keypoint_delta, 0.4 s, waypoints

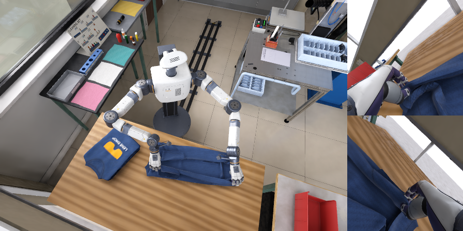R -117 1275 282, 1 99 -10, 7 -10 -99, 1, tips 16 43 122, 21 59 125, 4 59 124, -13 55 122, -28 57 109. L 404 1291 171, 11 90 -43, -3 43 90, 1, tips 16 -42 122, 21 -59 125, 3 -58 125, -13 -54 122, -27 -55 109. Base. Camera 1333, -1 88 48, 100 1 0

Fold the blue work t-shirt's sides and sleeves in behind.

R501507504500500495499500504t500508497i500491497m500498499r500501500l500500500 L500503502501498496500502504t500489496i499509497m500503499r500499500l500500500 B500500500
